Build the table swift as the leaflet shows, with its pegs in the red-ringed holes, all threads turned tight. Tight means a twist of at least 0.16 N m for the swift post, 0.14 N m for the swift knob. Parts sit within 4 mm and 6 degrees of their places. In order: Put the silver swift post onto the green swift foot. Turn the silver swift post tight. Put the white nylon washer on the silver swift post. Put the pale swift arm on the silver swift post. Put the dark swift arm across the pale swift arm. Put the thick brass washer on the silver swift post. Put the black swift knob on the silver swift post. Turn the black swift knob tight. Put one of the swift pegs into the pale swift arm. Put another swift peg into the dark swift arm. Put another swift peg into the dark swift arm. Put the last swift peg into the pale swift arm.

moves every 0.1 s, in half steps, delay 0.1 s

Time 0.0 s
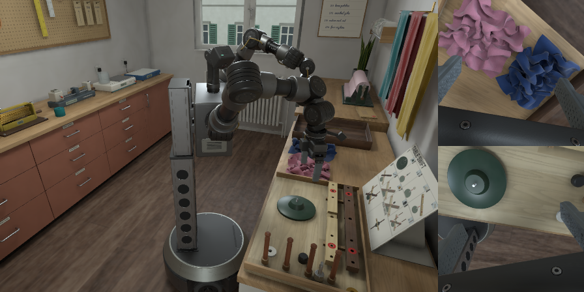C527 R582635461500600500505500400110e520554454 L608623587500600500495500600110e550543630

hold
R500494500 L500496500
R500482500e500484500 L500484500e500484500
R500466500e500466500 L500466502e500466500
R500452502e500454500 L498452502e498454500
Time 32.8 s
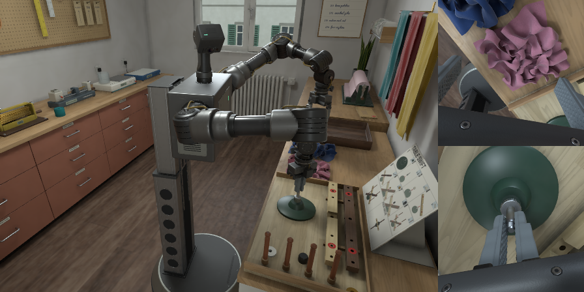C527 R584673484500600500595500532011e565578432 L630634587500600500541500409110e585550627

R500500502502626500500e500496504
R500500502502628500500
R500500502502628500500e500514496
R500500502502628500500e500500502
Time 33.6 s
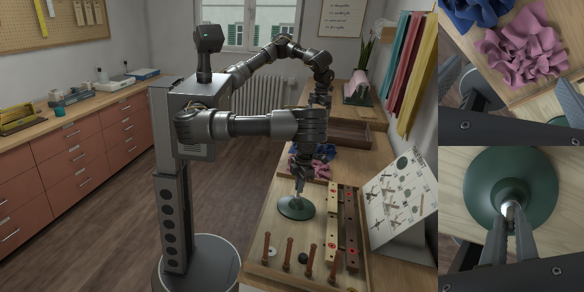C527 R584673484500600500516500401011e565579432 L630634587500600500541500409110e585550627

hold
hold
R500500500500500500526
hold
hold
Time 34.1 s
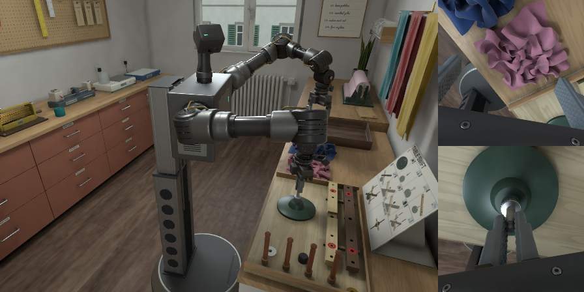C527 R584673484500600500509500400011e565580432 L630634587500600500541500409110e585550627

hold
R500500500
hold
R500502500500474500500
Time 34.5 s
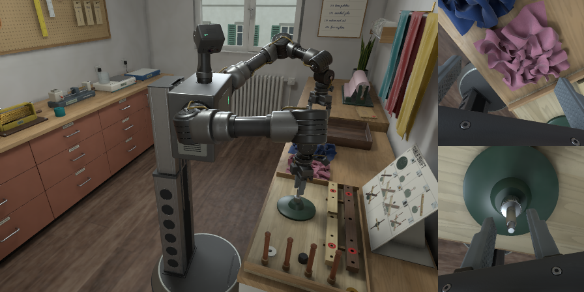C527 R584673484500600500509500400037e565580432 L630634587500600500541500409110e585550627

R500506500500426500500e502490508
R500510500500388500500
R500510500500372500500
R500510500500370500500e501488512
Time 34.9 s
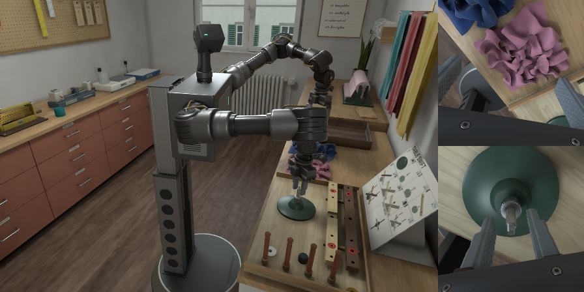C527 R584674484500600500550500413037e565578433 L630634587500600500541500409110e585550627

R500510500500372500500e501484512
R500510500500372500500e501484512
R498510500500372500500e501486512
R498510500500372500500e501486512
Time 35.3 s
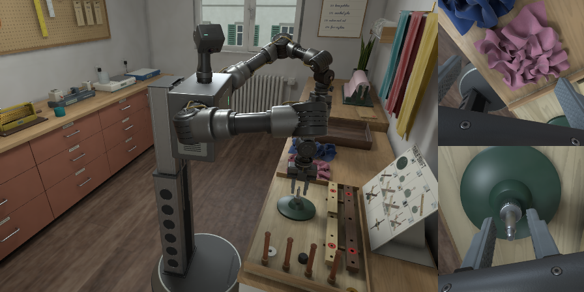C527 R584676484500600500599500485037e565576435 L630634587500600500541500409110e585550627

R500510500500374500500e501486512
R500510500500374500500e501488512
R500510500500372500500e501488512
R500510500500370500500e501484514
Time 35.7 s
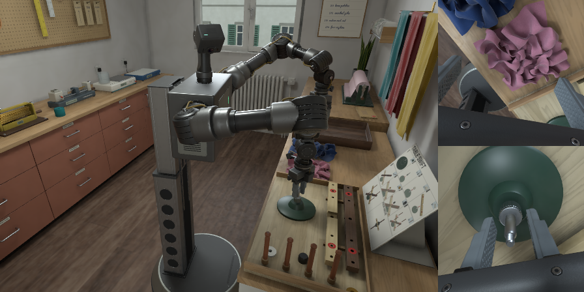C527 R584679484500600500574500568037e565573438 L630634587500600500541500409110e585550627

R500510500500374500500
R500510500500372500500e502504502
R500510500500372500500
R500512498500372500500e502514496
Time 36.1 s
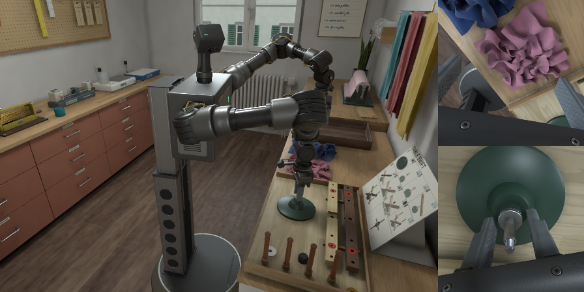C527 R584681484500600500492500600037e566572440 L630634587500600500541500409110e585550627

R500512500500372500500e502508498
R498510500500372500500e502512496
R500510502500372500500e502510498
R500510500500372500500e502508500
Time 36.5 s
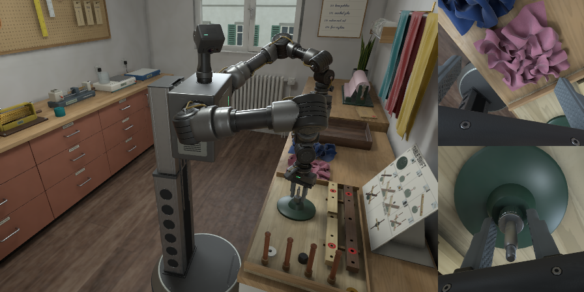C527 R584683484500600500417500556037e566574440 L630634587500600500541500409110e585550627

R500510500500372500500e502512500
R500508500500400500463
R500506500500448500500
R500500500500484500500
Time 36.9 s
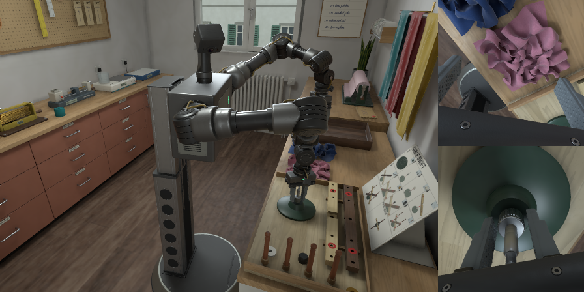C527 R584685484500600500403500476037e567576440 L630635587500600500541500409110e585550627

hold
hold
hold
R500498500500528500500
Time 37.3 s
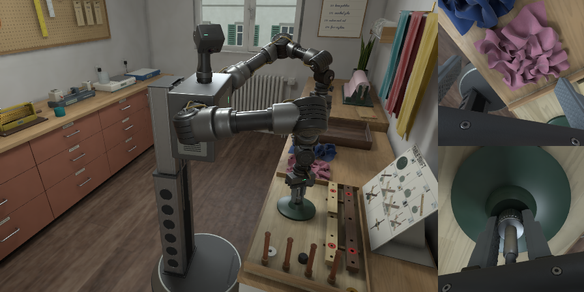C527 R584685484500600500405500469027e567576440 L630634587500600500541500409110e585550627

R500498500500574500500
R500498500500610500500
R500498500500624500500
R500498500500628500500e499520486
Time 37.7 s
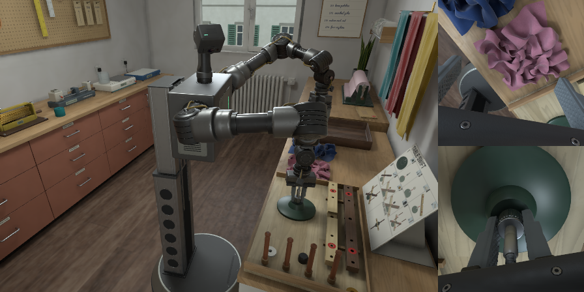C527 R584685484500600500403500523027e567578438 L630634587500600500541500409110e585550627

R500498500500630500500
R500498500500628500500
R500498500500628500500
R498498500500630500500e499520490
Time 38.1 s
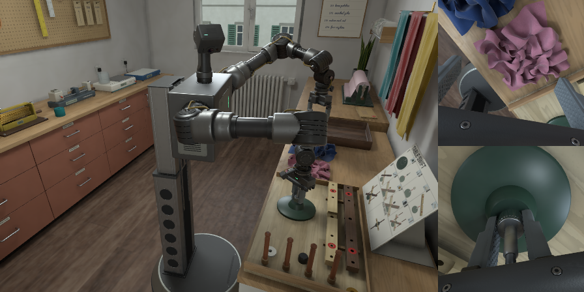C527 R584686484500600500457500590027e567583435 L630634587500600500541500409110e585550627

R498498500500628500500
R498498500500628500500
R498498502500628500500
R498498502500628500500e498516494
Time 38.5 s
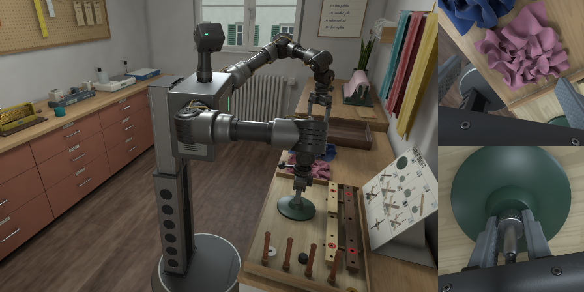C527 R584686484500600500544500590027e566588433 L630635587500600500541500409110e585550627

R498498502500628500500
R500498502500626500500e500506500 Le498500500
R500498502500628500500e500498500
R500498502500628500500
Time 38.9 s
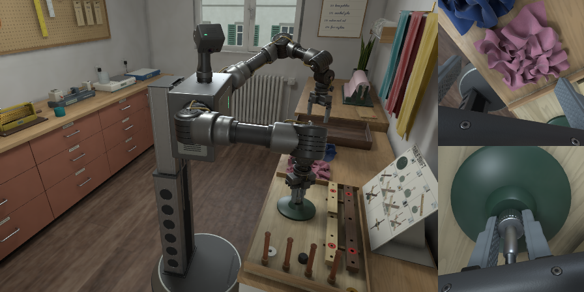C527 R584686484500600500598500521027e566591432 L630634587500600500541500409110e585550627

R500498502500628500500e502496502 Le500500500
R500498502500626500500e502490502
R500498502500626500500
R500498502500628500500e500510498 Le500498500
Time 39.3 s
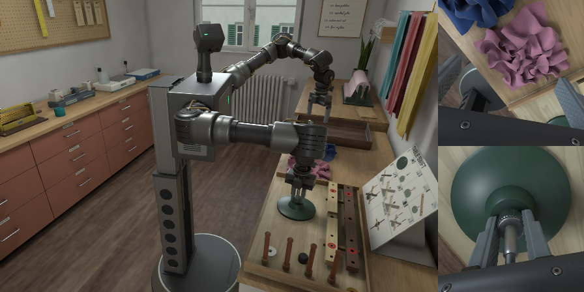C527 R584686484500600500578500437027e566591432 L630634587500600500541500409110e585550627

R500496502500628500500e500496502 Le496500500
R500496502500602500500
R502496502500554500500
hold
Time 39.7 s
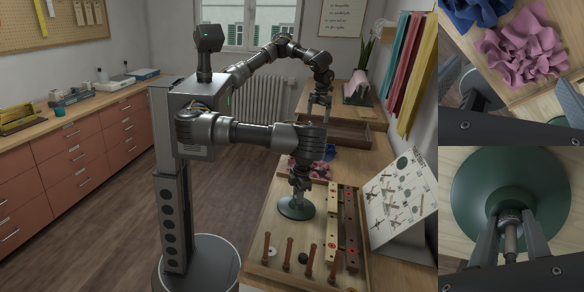C527 R584686484500600500512500401027e566592432 L630635587500600500541500409110e585550627

R502496500500502500500
hold
R502496500500500500510
hold
hold
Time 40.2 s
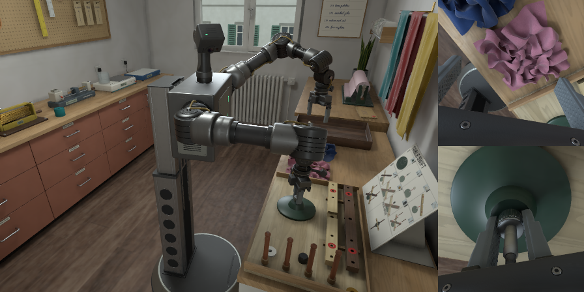C527 R584686484500600500508500400027e566592431 L630634587500600500541500409110e585549627

hold
R498500500500490500500
R498500500500450500500e502484508
R498500500500404500500
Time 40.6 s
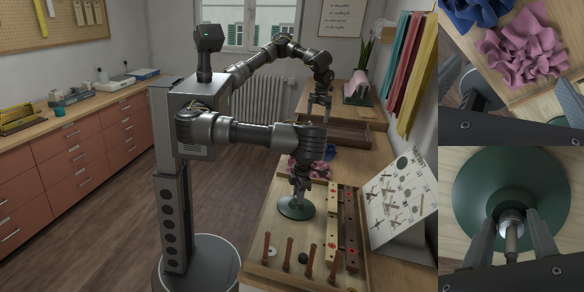C527 R584685484500600500511500401037e566592431 L630634587500600500541500409110e585549627

R500500500500378500500
R500500500500372500500
R500500500500372500500e503476514
R498500500500372500500
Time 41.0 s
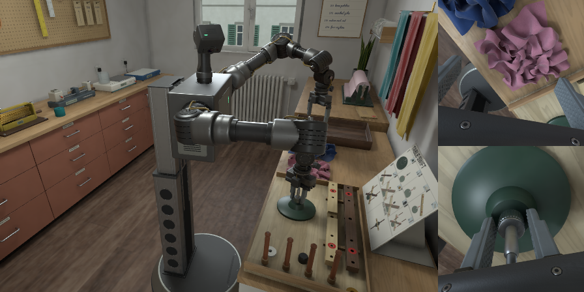C527 R584685484500600500576500435037e566588433 L630634587500600500541500409110e584550627

R500500500500374500500
R500500500500374500500e501476512
R500500500500372500500
R500498500500372500500
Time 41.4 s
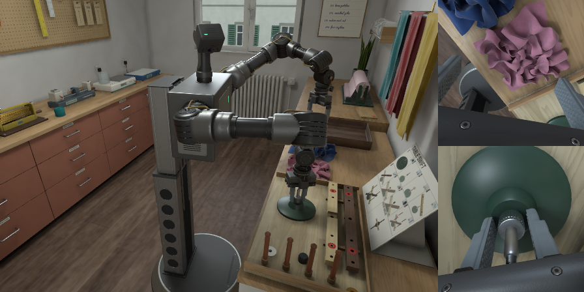C527 R584686484500600500598500519037e567583435 L630635587500600500541500409110e585550627

R500500500500370500500e501474514
R500500500500372500500
R498500500500374500500
R500498500500372500500
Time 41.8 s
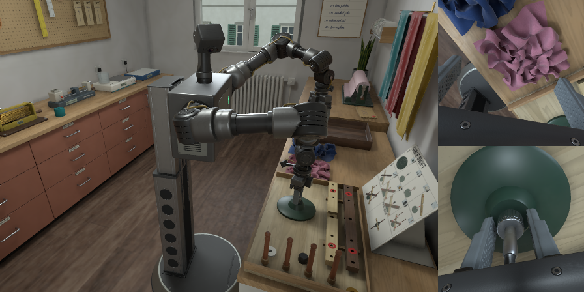C527 R584686484500600500546500589037e567578439 L630634587500600500541500409110e584550627

R500500500500372500500e500494502
R500500500502372500500
R500500498502372500500e498504494
R500500498500372500500
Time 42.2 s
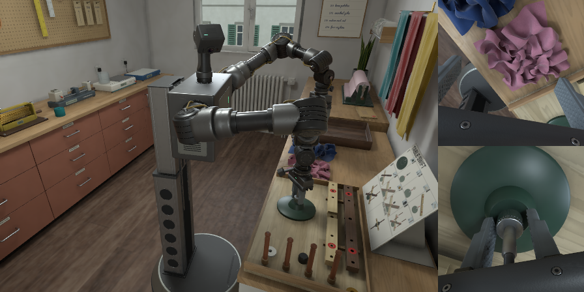C527 R584686484500600500460500591037e567576440 L630634587500600500541500409110e584550627

R498500500500372500500e500498500
R500498502500372500500e500500498
R500500500500372500500
R500500500500380500463e500504498
